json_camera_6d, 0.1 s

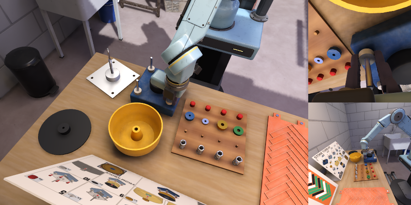R 62 -6 658, -3 58 82, -83 -47 30, 23. Base. Camera 605, 3 -58 -82
{"arm": {"position": [0.062, -0.006, 0.658], "rotation": [-0.560, 0.668, -0.490, -0.828, -0.470, 0.305], "gripper": 0.023}, "base": [0.000, 0.000, 0.000]}

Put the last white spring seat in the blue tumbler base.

{"arm": {"position": [0.061, 0.000, 0.665], "rotation": [-0.560, 0.668, -0.491, -0.828, -0.470, 0.305], "gripper": 0.033}, "base": [0.000, 0.000, 0.000]}
